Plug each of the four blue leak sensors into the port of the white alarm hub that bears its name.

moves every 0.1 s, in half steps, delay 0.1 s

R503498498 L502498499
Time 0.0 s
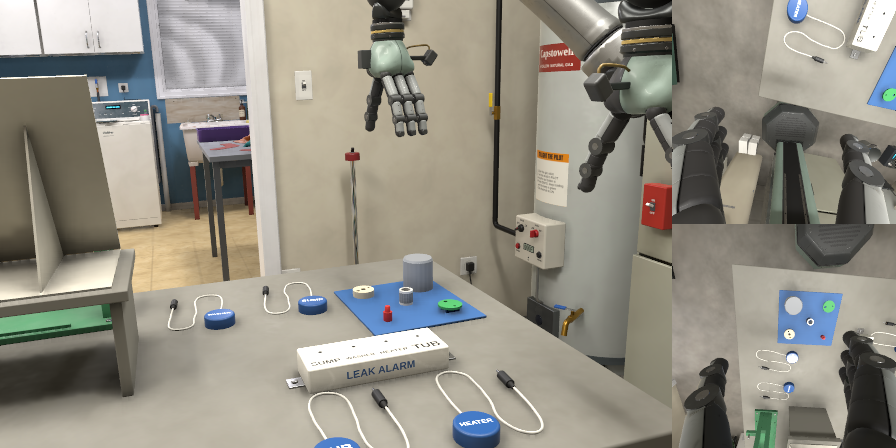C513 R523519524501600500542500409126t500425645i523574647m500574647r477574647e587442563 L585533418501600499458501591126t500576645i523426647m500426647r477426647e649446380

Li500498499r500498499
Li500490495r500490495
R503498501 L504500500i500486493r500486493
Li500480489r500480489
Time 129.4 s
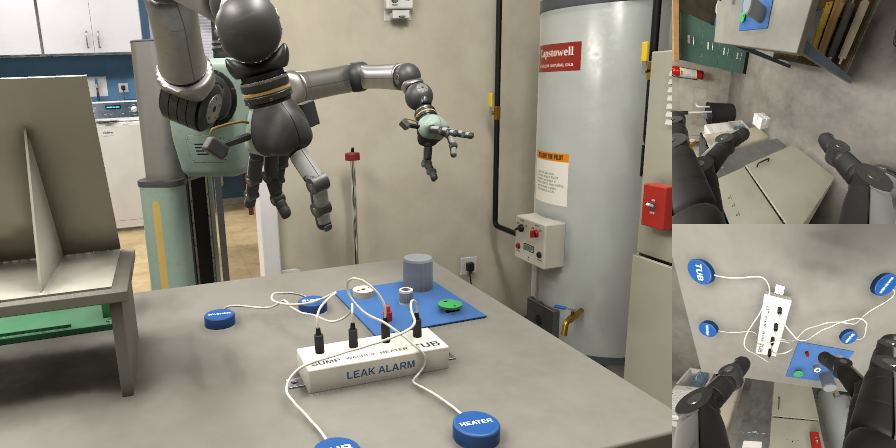C513 R485540438520597514444500583078t500451645i523601631m500547646r477602629e432452504 L564552627516571432461568562080t500550645i523397629m500452646r477397629e515495744

hold
R499498503
hold
hold
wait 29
done
